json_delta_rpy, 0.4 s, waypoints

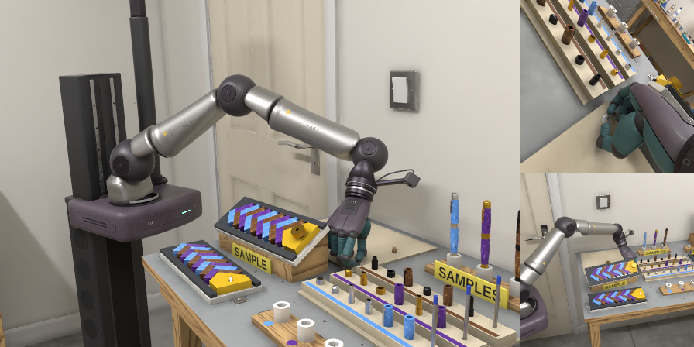R 701 49 862, 0 0 -100, 11 -99 0, 8, tips 17 30 106, 18 62 107, 6 44 74, -10 40 66, -21 39 59. Base. Camera 1246 -856 1295, -64 74 -22, 76 65 -4

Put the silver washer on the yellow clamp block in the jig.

{"arm": {"position": {"x": -0.5, "y": 1.1, "z": -1.6}, "rotation": {"roll": 0.1, "pitch": 0.2, "yaw": 0.1}, "grip": 0.02, "thumb": {"thumb_x": 0.0, "thumb_y": 3.1, "thumb_z": 0.0}, "index": {"index_x": -0.1, "index_y": -4.5, "index_z": 0.0}, "middle": {"middle_x": 0.0, "middle_y": 0.0, "middle_z": 0.1}, "ring": {"ring_x": -0.1, "ring_y": 0.0, "ring_z": 0.2}, "little": {"little_x": 0.3, "little_y": 0.0, "little_z": -0.1}}, "base": {"forward": -0.1, "left": -0.2, "turn_left": 0.0}}
